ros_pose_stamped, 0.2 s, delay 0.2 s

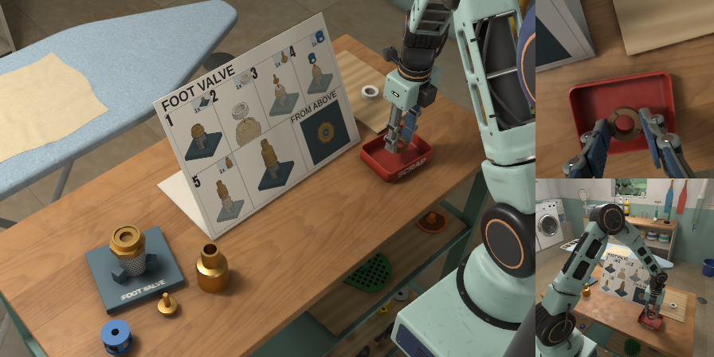R 439 -210 68, 0 0 -100, 6 -100 0, 38. Base. Camera -191 638 1097, 52 -41 -75, -61 -79 1
pose: {position: {x: 0.4389, y: -0.2098, z: 0.0676}, orientation: {x: 0.999, y: 0.032, z: -0.001, w: 0.000}}
gripper: {position: 0.0378}
base: {forward: 0.0000, left: 0.0000, turn_left: 0.000}

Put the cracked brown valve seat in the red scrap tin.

pose: {position: {x: 0.4407, y: -0.2098, z: 0.0315}, orientation: {x: 0.999, y: 0.032, z: 0.000, w: 0.000}}
gripper: {position: 0.0001}
